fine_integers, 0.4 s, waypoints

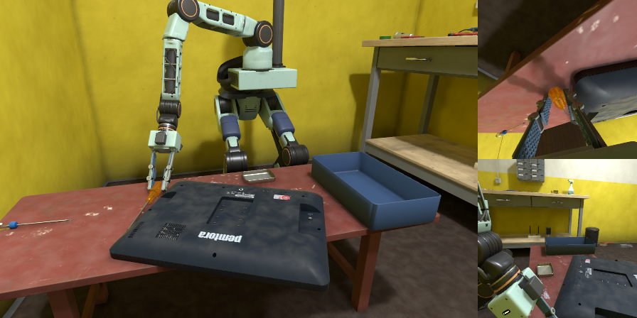R 436 -467 27, 60 -23 -77, 36 93 0, 32. Camera 1342 -416 443, -91 22 -36, 24 97 -1
43551,-46729,2712,4467,24101,-1674,3210

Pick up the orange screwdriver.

43635,-46617,4162,4460,24091,-1683,0
